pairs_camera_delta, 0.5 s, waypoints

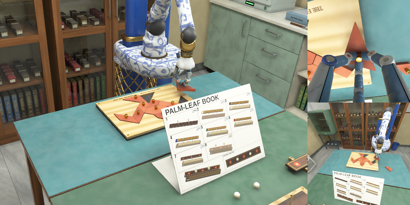R 151 -98 1716, -5 86 52, 99 12 -11, 8, tips 0 -13 145, 11 7 146, -10 6 145. Base. Camera 849, 4 -87 -50

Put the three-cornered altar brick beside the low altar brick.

position x=-101 y=+6 z=-20 rotation rx=-1.1 ry=+27.6 rz=+18.1 grip=-8 thumb thumb_x=+0 thumb_y=+17 thumb_z=-10 index index_x=-22 index_y=-13 index_z=-16 middle middle_x=+21 middle_y=-12 middle_z=-15 | base forward=+0 left=+0 turn_left=+0.0
